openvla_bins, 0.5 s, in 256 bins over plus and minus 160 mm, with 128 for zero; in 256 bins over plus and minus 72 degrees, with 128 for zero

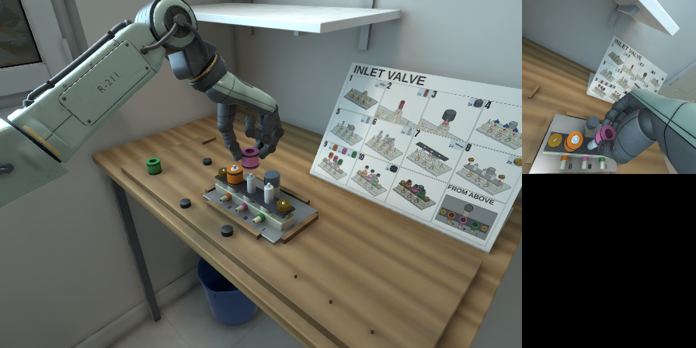R -24 -47 631, 2 85 52, 93 -20 31, 26, tips 20 34 149, 30 78 150, 8 80 150, -14 51 67. Base. Camera 448, -2 -86 -52

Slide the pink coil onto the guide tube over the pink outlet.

129 131 128 128 128 128 25 128 128 128 128 128 128 128 128 128 128 128 128 128 128 128
